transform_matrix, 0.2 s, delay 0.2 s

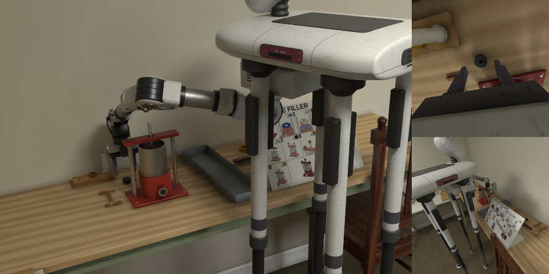R 747 235 58, 0 0 -100, -33 -94 0, 60. Base. Camera -789 1124 894, 70 -60 -38, -66 -75 -5
matrix: 0.943 -0.334 0.000 0.747 -0.334 -0.943 0.000 0.235 0.000 0.000 -1.000 0.058; gripper: 0.060
base: 0.000 0.000 0.000

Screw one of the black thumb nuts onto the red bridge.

matrix: 0.943 -0.334 0.005 0.748 -0.334 -0.943 0.006 0.236 0.003 -0.007 -1.000 0.045
